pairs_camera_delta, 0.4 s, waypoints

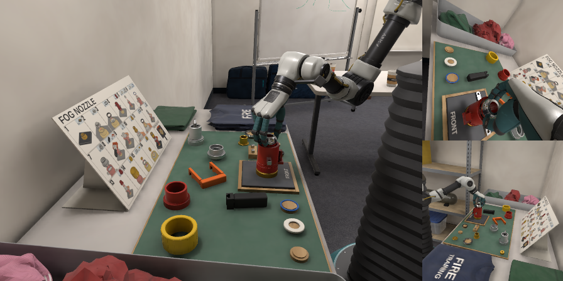R 170 -6 834, 2 91 42, -78 27 -56, 39, tips 14 19 124, 24 73 125, 6 73 125, -10 43 56, -22 42 51. Base. Camera 490, -2 -91 -42

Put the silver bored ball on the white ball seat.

position x=+0 y=+0 z=+0 grip=+16 thumb thumb_x=+1 thumb_y=-8 thumb_z=+0 index index_x=+0 index_y=+9 index_z=+0 middle middle_x=+0 middle_y=+9 middle_z=+0 ring ring_x=+0 ring_y=-3 ring_z=+3 little little_x=+1 little_y=-2 little_z=+2 | base forward=+0 left=+0 turn_left=+0.0
